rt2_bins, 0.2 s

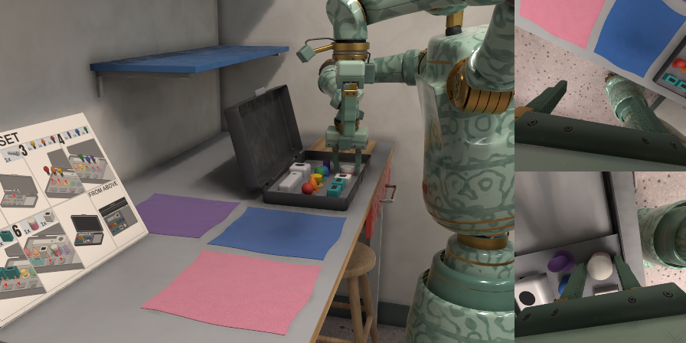R 355 -110 45, -4 -20 -98, -98 20 0, 49. L 383 376 267, 0 0 -100, 0 -100 0, 110. Base. Camera 438 1433 469, 11 -96 -27, -99 -11 -1

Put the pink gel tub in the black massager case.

0 128 128 128 128 128 128 130 128 128 128 128 128 128 0 128 128 128
